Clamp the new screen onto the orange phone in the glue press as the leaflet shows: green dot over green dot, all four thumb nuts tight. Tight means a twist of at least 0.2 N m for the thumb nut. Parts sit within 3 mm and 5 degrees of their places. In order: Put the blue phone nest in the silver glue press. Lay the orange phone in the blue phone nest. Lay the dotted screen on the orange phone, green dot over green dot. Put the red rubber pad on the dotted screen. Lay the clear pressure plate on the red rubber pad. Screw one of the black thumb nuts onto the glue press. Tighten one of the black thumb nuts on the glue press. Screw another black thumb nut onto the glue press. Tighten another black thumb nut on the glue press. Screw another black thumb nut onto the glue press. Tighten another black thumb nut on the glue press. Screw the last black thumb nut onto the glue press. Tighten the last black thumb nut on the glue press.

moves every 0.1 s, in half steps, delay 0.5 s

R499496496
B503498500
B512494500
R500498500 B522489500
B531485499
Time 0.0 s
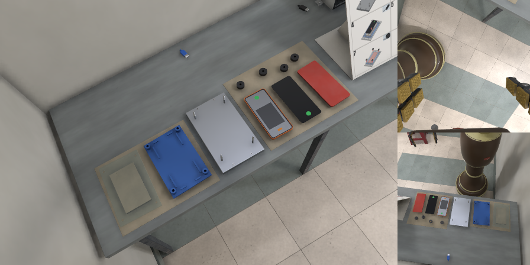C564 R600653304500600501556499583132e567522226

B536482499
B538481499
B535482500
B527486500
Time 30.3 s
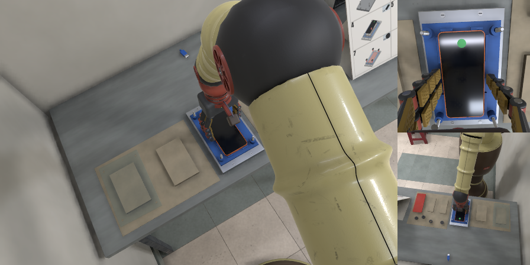C564 R488712351500600500588500548078e509559290

R592498538
R590498539
R592498536502498500500
R592498536
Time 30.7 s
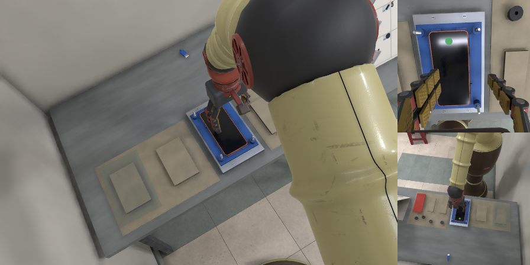C564 R496703354500600500588500548082e514554288

R592498536500498498500
R592496538500498498500
R590498539
R590498537502498500500
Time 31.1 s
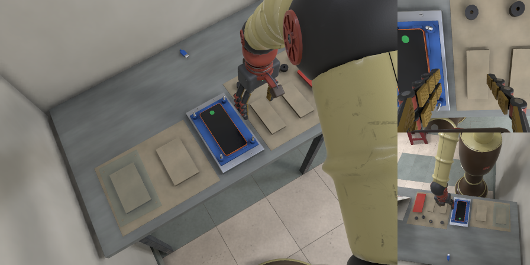C564 R516703363500600500587500549079e524556292

R592498536
R592496536502498498500
R585498533
R575496531
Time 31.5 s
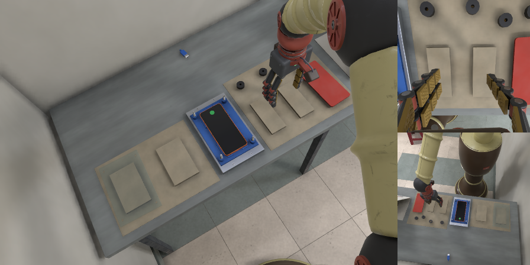C564 R536703372499600499586501551079e535559296

R557496523502498500500
R538496513
R519496506
hold
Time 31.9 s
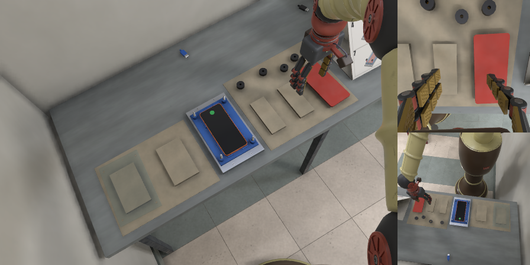C564 R556703380500600500585501552079e546565300

hold
hold
R500518498
R500538500
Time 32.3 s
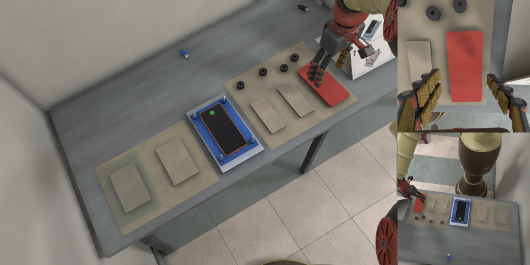C564 R567703385499600500585501553079e553569303

R498548500
R500540500
R499530496
R499520496
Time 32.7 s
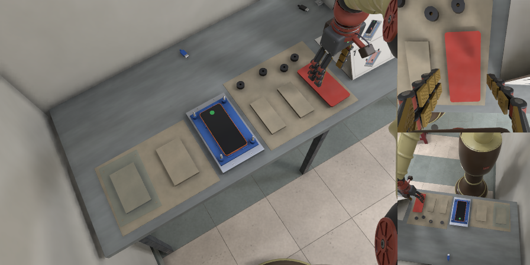C564 R567703385500600500585500553079e553569303

R499508496
hold
hold
R502496498500500500484
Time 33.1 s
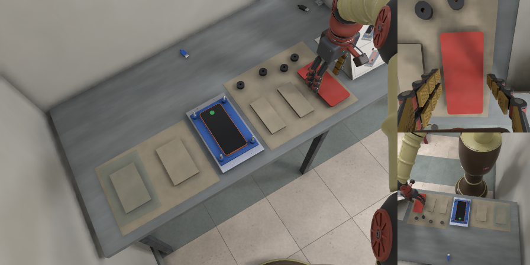C564 R567714386500600500585500553079e553576306

hold
hold
R499496496
hold
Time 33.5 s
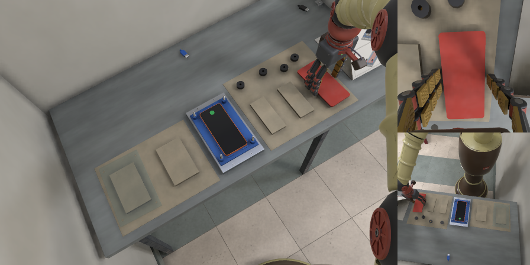C564 R567716386500600500585500553079e554578307

hold
hold
hold
hold
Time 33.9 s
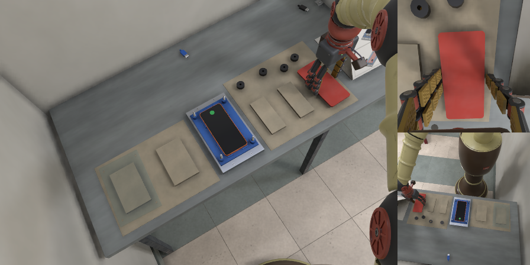C564 R567716386500600500585500553073e554578307

hold
R500476498
R500454498
R493430495
R485426490500502500500
R474446485
